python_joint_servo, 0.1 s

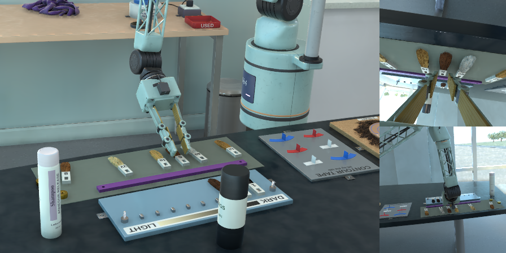R joints -24 57 115 101 54 10, 613 555 41, -11 82 -56, -99 -13 0, 33. Torso joints 161. Camera 1170 2195 839, -31 -87 -39, -95 32 5
arm.servo_j([-0.421, 0.987, 2.009, 1.758, 0.944, 0.176])
arm.gripper.move(0.033)
torso.move(0.161)

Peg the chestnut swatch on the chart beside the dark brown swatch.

arm.servo_j([-0.421, 1.003, 2.003, 1.767, 0.945, 0.163])
